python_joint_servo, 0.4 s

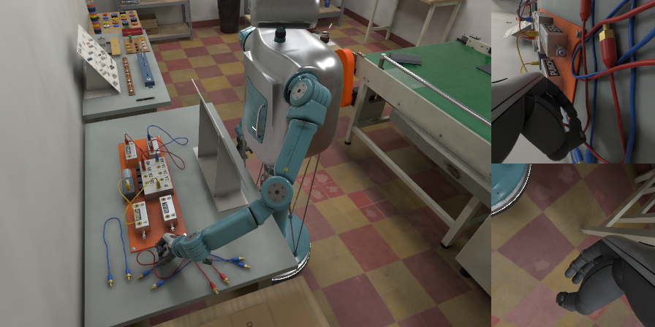R joints -14 15 -1 34 0 -22 1, -22 -415 523, -68 -22 -70, 73 -11 -67, 25, tips 15 27 124, 21 67 125, 4 67 126. L joints 40 36 -42 48 -68 44 40, 585 320 824, 67 0 -74, 0 100 0, 0, tips 18 -38 106, 19 -54 107, 7 -44 67. Torso joints 389. Base. Camera 533 984 1795, -27 -70 -67, -94 34 2
right.servo_j([-0.240, 0.255, -0.022, 0.590, 0.001, -0.392, 0.026])
right.gripper.move(0.025)
right.move_thumb(0.015, 0.027, 0.124)
right.move_index(0.021, 0.067, 0.125)
right.move_middle(0.004, 0.067, 0.126)
left.servo_j([0.694, 0.630, -0.737, 0.833, -1.188, 0.774, 0.705])
left.gripper.move(0.000)
left.move_thumb(0.018, -0.038, 0.106)
left.move_index(0.019, -0.054, 0.107)
left.move_middle(0.007, -0.044, 0.067)
torso.move(0.389)
base.move(0.000, 0.000, 0.000)

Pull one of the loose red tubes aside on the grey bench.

right.move_middle(0.004, 0.067, 0.125)
left.servo_j([0.695, 0.630, -0.738, 0.834, -1.189, 0.773, 0.709])
left.gripper.move(0.013)
left.move_thumb(0.018, -0.027, 0.106)
left.move_index(0.017, -0.067, 0.108)
left.move_middle(0.007, -0.044, 0.074)
